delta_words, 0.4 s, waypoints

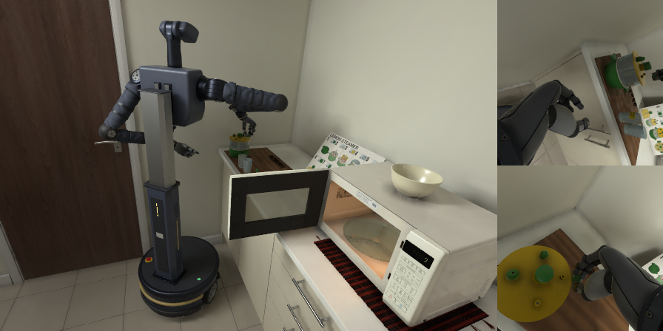R 29 527 1647, 0 100 -1, 84 1 55, 8, tips 15 35 124, 24 58 125, 6 58 125, -10 43 56, -22 42 51. L -300 640 1564, 91 18 -37, -22 -53 -82, 10, tips 15 -30 124, 15 -64 125, 6 -44 74, -10 -40 66, -22 -39 59. Base. Camera 701, 3 41 91, 100 -6 0

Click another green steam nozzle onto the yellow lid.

R left 16 down 11 away 17 tipaway 0 close 8t501517494i498492497m500491496r500500500l500500500 L near 1t500501501i500500499m500500500r500500499l500501500 B500500500
